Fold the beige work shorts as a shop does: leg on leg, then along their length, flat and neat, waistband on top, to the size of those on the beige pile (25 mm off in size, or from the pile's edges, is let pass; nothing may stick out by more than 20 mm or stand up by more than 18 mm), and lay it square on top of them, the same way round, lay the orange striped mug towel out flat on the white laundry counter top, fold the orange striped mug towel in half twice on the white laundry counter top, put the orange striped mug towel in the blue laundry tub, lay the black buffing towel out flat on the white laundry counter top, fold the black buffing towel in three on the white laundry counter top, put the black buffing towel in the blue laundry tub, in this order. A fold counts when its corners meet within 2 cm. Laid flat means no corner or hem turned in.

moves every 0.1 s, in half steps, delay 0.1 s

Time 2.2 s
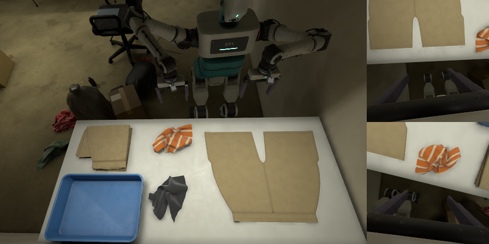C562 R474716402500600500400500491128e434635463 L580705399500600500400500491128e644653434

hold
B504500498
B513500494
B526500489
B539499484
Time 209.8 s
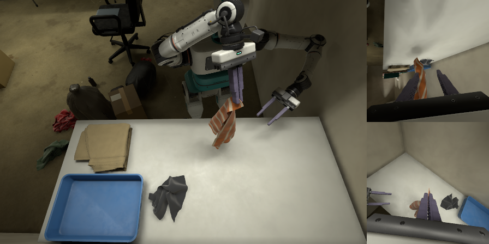C562 R537635341517584448413489453003e473628396 L588716367427537442562500421059e672690473

R498502504493472518500 L503496498501508502500
R498504504494472519500 L502496496500508503500
R500504503496472518500 L502498496498508501500
R501502504495472516500 L503498498498508501500
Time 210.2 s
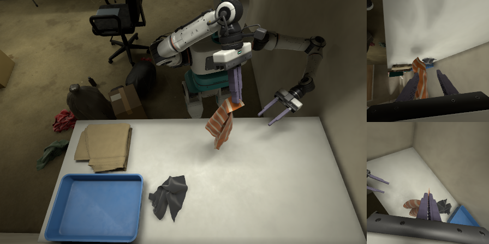C562 R537636342517583447430473434003e471628396 L589715367422535448556500417059e672692471

R500502503493472518500 L502498496498506501500
R500502503493472518500 L502498496498506501500
R501502504496472518500 L502500496498508501500
R499502506496472518500 L502500496498508501500
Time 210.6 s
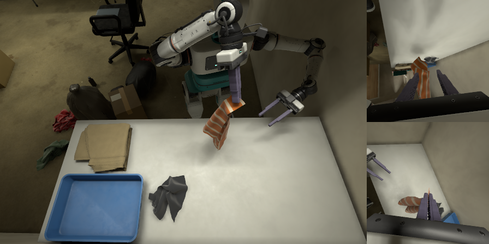C562 R537636343517583447450461423003e471628396 L590715366419534452551500414059e672693468

R499502506495472516500 L502498496500508500500
R498502504495472516500 L502498496501506502500
R498502504494472519500e496496505 L502500496500506503500
R499502506494472519500 L502500496498508501500
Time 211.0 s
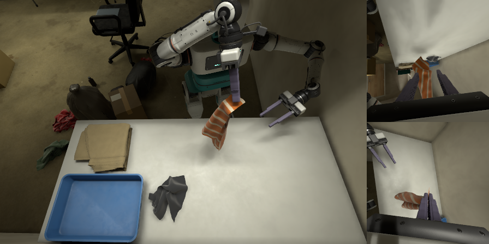C562 R537637344517584448473453416003e470629395 L590715365416533456546500411059e671694465

R499502506495472516500 L502500496500508500500
R499502506495472516500e494496505 L501500494500508500500
R499502506496472518500e494490512 L501498494498508501500
R498502507496472518500 L502498496498506501500
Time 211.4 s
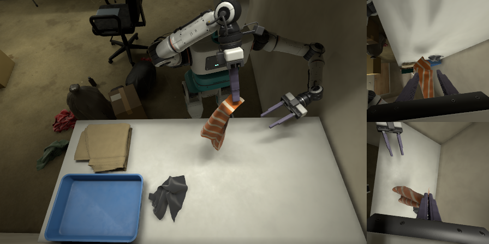C562 R536637345517584449499448415003e469628396 L590715364414532462541500409059e670695462

R498502507495472516500 L501500494500506503500
R499502506495472516500 L498500494500508503500
R499502506493472518500 L499500496498508501500
R500502507494472519500 L499500496498508501500
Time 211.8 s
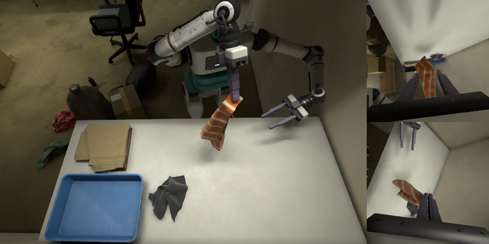C562 R536638346517584449524446419003e468628397 L590715363411531466535500406059e669697458

R499502506496472518500 L499500496501506502500
R499502506495472516500e495498504 L499500496501506502500
R499502506495472516500e491492512 L499500496498508501500
R498500507495472516500 L498498497498508501500
